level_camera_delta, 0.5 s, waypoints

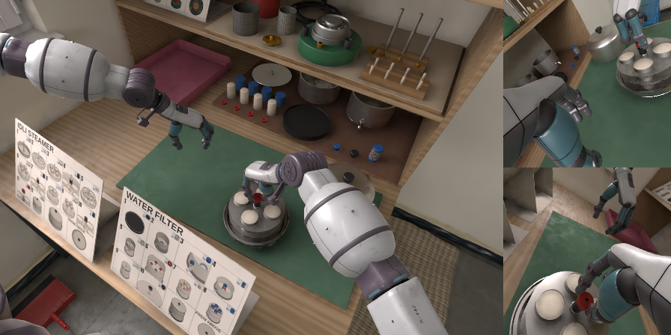R 46 761 513, 0 100 0, -68 0 73, 0, tips 5 44 153, 39 71 154, 9 56 86. L -175 738 702, 0 100 1, -98 0 -21, 63, tips 21 -16 153, 34 -100 155, 9 -100 155. Base. Camera 926, 3 77 63, 100 -3 0

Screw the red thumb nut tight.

R500500500t515501498i491497497m500500499 L500500500500500500501t500500500i500500500m500501500 B500500500
